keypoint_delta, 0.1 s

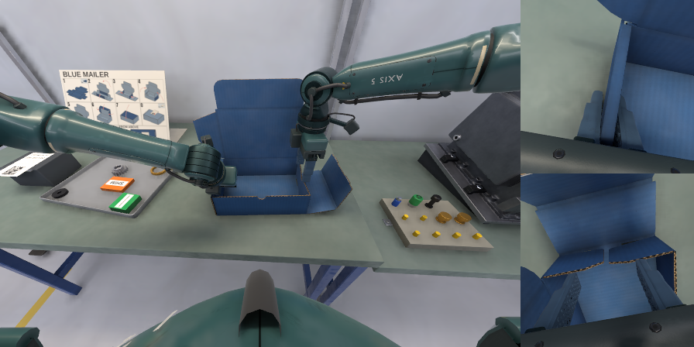R 119 305 370, 1 100 0, 2 0 -100, 65. L -121 377 384, -5 82 57, 100 6 1, 13. Base. Head 0 41. Camera 406, 0 66 75, 100 0 0

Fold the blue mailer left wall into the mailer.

R520474502482498497507502514 L494516501493496507502495507 B500500500 E500500
